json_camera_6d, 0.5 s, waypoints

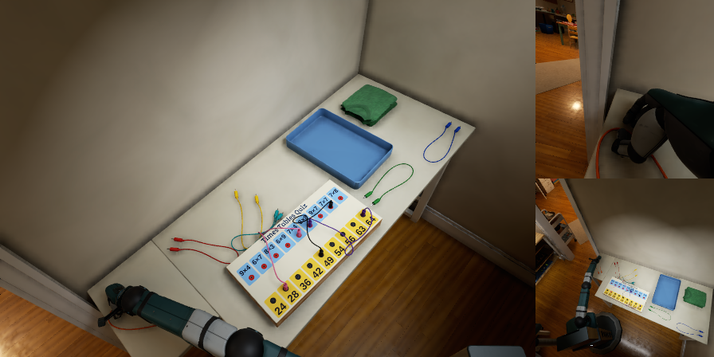R -499 422 1117, -31 76 57, -55 -63 55, 5, tips 18 32 107, 18 61 108, 6 43 75. Base. Camera 1098, -8 -61 -79
{"arm": {"position": [-0.499, 0.422, 1.117], "rotation": [-0.775, 0.139, -0.616, -0.548, -0.634, 0.546], "gripper": 0.005, "thumb": [0.018, 0.032, 0.107], "index": [0.018, 0.061, 0.108], "middle": [0.006, 0.043, 0.075]}, "base": [0.000, 0.000, 0.000]}

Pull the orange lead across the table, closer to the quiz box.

{"arm": {"position": [-0.499, 0.424, 1.121], "rotation": [-0.772, 0.137, -0.620, -0.549, -0.636, 0.543], "gripper": 0.000, "thumb": [0.017, 0.037, 0.106], "index": [0.019, 0.052, 0.108], "middle": [0.006, 0.043, 0.075]}, "base": [0.000, 0.000, 0.000]}
